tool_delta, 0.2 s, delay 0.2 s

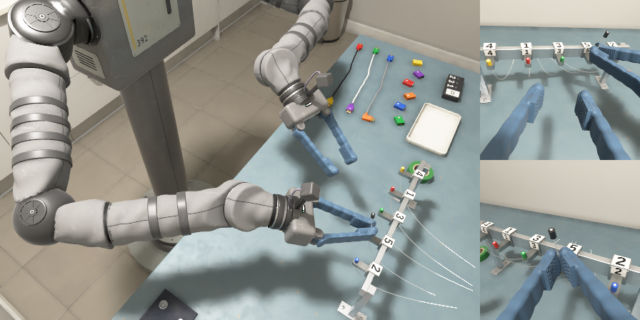R 243 595 314, 97 24 -7, -5 -8 -100, 0. L 214 580 463, 54 44 -72, -80 0 -60, 40. Camera 750, 0 78 63, 100 0 0

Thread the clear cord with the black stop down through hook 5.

R500500500500500500528 L500500500
